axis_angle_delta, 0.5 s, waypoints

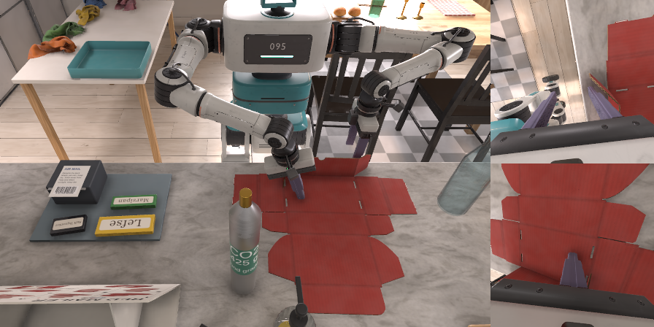R 467 63 15, -4 33 -94, -5 -94 -33, 0. L 292 262 28, -3 0 -100, 100 -5 -3, 80. Base. Camera 1107 -127 776, -71 3 -70, 2 100 2

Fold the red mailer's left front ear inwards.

right position: 0.0 0.0 -1.5; rotation: -0.68 0.73 0.03 0.7
left position: 6.0 3.5 -0.3; rotation: -0.37 -0.93 0.01 9.1
base: 0.0 0.0 0.0
